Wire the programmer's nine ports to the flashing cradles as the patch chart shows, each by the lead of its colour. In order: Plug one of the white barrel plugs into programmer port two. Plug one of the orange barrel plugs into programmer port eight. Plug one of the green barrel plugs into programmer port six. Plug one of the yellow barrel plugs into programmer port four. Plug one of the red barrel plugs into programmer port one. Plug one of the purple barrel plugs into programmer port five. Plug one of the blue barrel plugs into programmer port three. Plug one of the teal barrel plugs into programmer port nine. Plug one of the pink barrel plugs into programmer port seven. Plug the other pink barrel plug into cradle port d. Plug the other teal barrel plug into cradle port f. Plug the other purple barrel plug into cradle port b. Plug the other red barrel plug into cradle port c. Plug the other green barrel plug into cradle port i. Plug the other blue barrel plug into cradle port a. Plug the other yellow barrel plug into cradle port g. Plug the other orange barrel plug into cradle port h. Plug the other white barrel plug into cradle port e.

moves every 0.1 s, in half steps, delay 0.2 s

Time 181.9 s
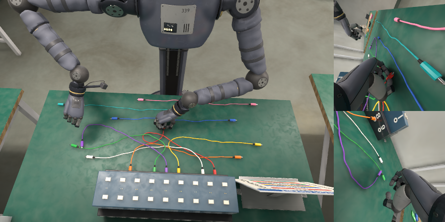C561 R401721364458591495513500401010t517529606i518564608m506543574r490540566l479539560e373625435 L499744363495590458599501489001t518465606i519442607m506456567r491460559l479460553e602689398

Le504462442
Lt502483489i504517489m500499498r500499499l500499499e501456439
Li504516489e497454440
Lt502484490i504516490r500499499e493454442
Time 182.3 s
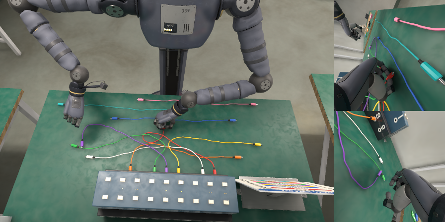C561 R401721364458591495513500401010t517529606i518564608m506543574r490540566l479539560e373625435 L499744363495590458599500489001t518465606i519442608m506456564r490459557l479459552e602685391

Lt501488493i502512493m500499499r500499499l500499499e487454444
Lt501490494i502510494e484454447
Lr500499499e480452448
Lr500499499e475452452
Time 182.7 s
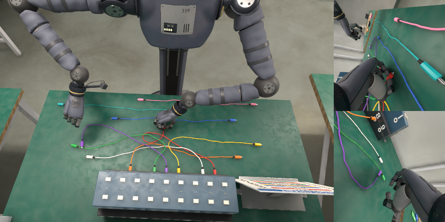C561 R401721364458591495513500401010t517529606i518564608m506543574r490540566l479539560e373625435 L499744363495590458599500489002t518465606i518442608m506455562r490458556l478458551e601675379

Lt501488493i503511493e478460461
L503500500501500499500t501491495i502509495
L506496503t500490495i500510495
L508488506t501488495i498511494r499499500
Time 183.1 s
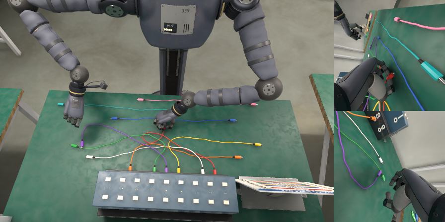C561 R401721364458591495512500401010t517529606i518564608m506543574r490540566l479539560e373625435 L499744362495590457599500489001t518465605i522443607m506455562r490457555l478458550e597665369

L514476509t502491496i501509495
L529474520
L545482529500502497500
L562492530500512497500
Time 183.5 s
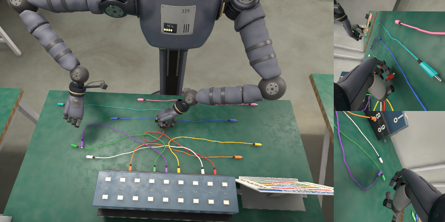C561 R401721364458591495513500401010t517529606i518564608m506543574r490540566l479539560e373625435 L502741364496591458599500489001t517464606i521443608m506455562r490457555l478458550e598663368

L571498524500520500500e562460514
L577500513501524501500t502490495i500511493m500500501e560448513
L579502503501528501500t502489494i500512492e551436505
L578500496500532500500t502490495e543428499
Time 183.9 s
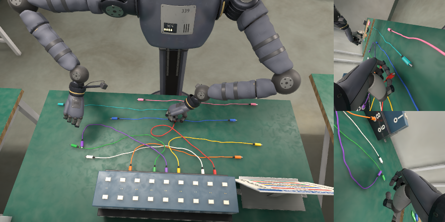C561 R401721364458591495513500401010t517529606i518564608m506543574r490540566l479539560e373625435 L515739370492591459598499479001t517464606i521443608m506455562r489457555l478458550e610658371

R500500500 L578500491501532499500t502487493i501513491
L578498488501532499500t503485492i499515490
L577498486501534499500t504483490i500517488
L570498485500532500500t504481489i502519486
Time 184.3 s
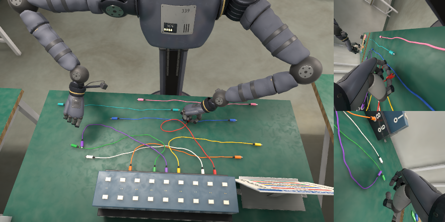C561 R401721364458591495512500401010t517529606i518564608m506543574r490540566l479539560e373625435 L532739369483591462591499457001t517464605i522443608m506455563r489457555l478458550e620643372

L563498483500530500500t504480488e510460502
L567500484501532499500e521474514
L577500486503534497500t503481489e525486521
L579498485501536499500e531490528
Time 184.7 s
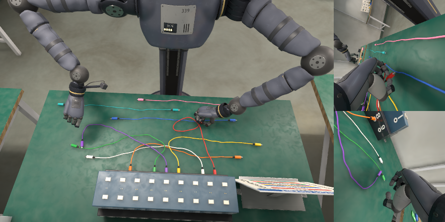C561 R401721364458591495512500401010t517529606i518564608m506543574r490540566l479539560e373625435 L546738367473590467578500437000t518464605i519443607m506455563r489457555l478458550e622631371

L579498482500536500500t503481488e529496528
L577500484501536499500e526506528
L574498483501534499500e524514529
L576498485500532500500e522512526
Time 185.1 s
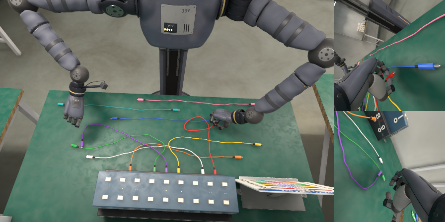C561 R401721364458591495513500401010t517529606i518564608m506543574r490540566l479539560e373625435 L563738364466591475559500419000t519464605i519443607m506455563r489457555l478458550e629629377

L577496484499532499500e520514528
L577496486499532499500e516516523
L576496488500530500500e512516519
L576498488501528499500e510520520
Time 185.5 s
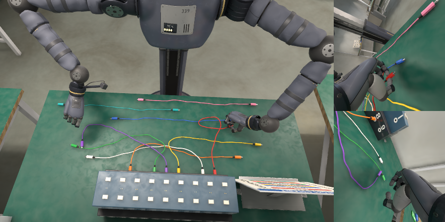C561 R401721364458591495513500401010t517529606i518564608m506543574r490540566l479539560e373625435 L579737361462591484537499407000t519464605i519443607m506455563r489457555l478458550e634632384

L576498488501524499500e508520517
L574508492500516500500e501512504
L568520492500510500500e497512500
L550526492t502482489e493516495
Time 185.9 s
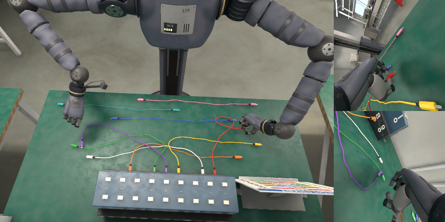C561 R401721364458591495512500401010t517529606i518564608m506543574r490540566l479539560e373625435 L596737360459591492519500402000t519464605i519443607m506455563r489457555l478458550e636636388

L527528497t502484491i504517488m500500499
L510522499t501486492i503515489
L503514500t500490495i502512492
L500508500t500493497i502509494
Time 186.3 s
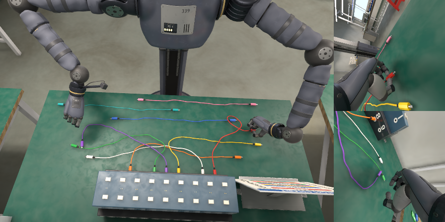C561 R401721364458591495513500401010t517529606i518564608m506543574r490540566l479539560e373625435 L605742359459591494516501401000t519464605i518443607m506455563r489457555l478458550e635639387

Li500510494
Lt502493497
hold
hold
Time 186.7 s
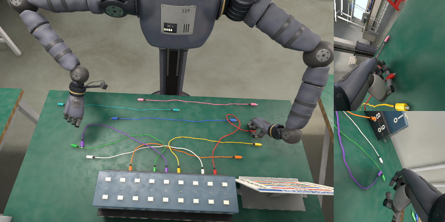C561 R401721364458591495513500401010t517529606i518564608m506543574r490540566l479539560e373625435 L605744359459591494516500401001t517465606i519443607m506455562r489457555l478458550e634640387

hold
Li501508495
Lt501497499i501503498
Lt500501500i500499500
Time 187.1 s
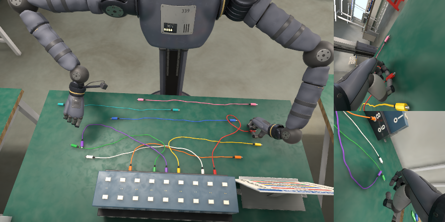C561 R401721364458591495512500401010t517529606i518564608m506543574r490540566l479539560e373625435 L605744359459591494516500401001t518465606i519443607m506455562r489457555l478458550e634640387

Lt500502500i500498500
Lt500503500i500497500
Lt500504500i500496500
Lt500504500i500495500m500501504r500502504l500502503
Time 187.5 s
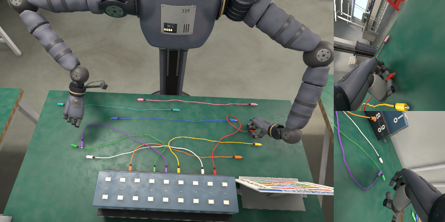C561 R401721364458591495512500401010t517529606i518564608m506543574r490540566l479539560e373625435 L605744359459591494516500401004t518467606i519441608m506455562r489457555l478458550e635640387

Lt500502500i499496500m500501506l500501503
Lr500502507l500501504
Lm500500506r500501504l501503504
Lm500500506l501502504
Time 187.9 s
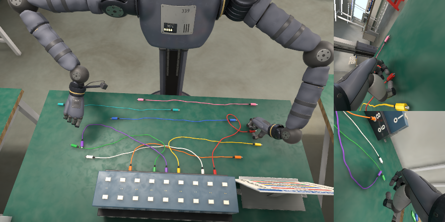C561 R401721364458591495513500401010t517529606i518564608m506543574r490540566l479539560e373625435 L605744359459591494516500401010t518471606i518436608m506456567r490459559l478459553e635640387

L500486500r500500502l501501504
L500466500m500501503
L500442500r500500502
L499424501r500500502l500500501
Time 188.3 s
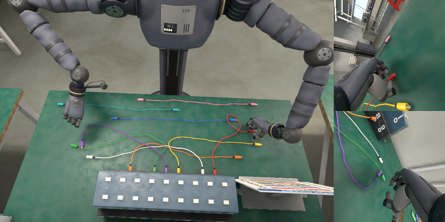C561 R401721364458591495513500401010t517529606i518564608m506543574r490540566l479539560e373625435 L605742359459591494516500401010t518471606i518435608m506456573r490459563l478461558e635639387

L499424501
L500438500
L499464499
L499488499
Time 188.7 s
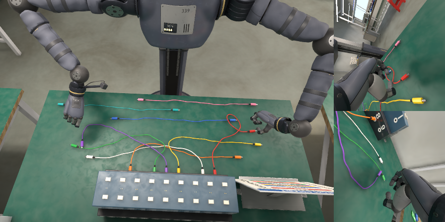C561 R401721364458591495513500401010t517529606i518564608m506543574r490540566l479539560e373625435 L605727359459591493516500401010t518471606i518435608m506457574r490459565l478461559e640632393

hold
hold
R520502507500502506500
R542504516498504510500
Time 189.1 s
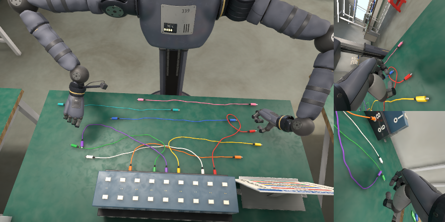C561 R401721364458591495512500401010t517529606i518564608m506543574r490540566l479539560e373625435 L605724359459591494516500401010t518471606i518435608m506457574r490459565l478461559e641630395

R563504524498506515500
R574506527499508523500
R581508529499510525500
R580510527499512525500
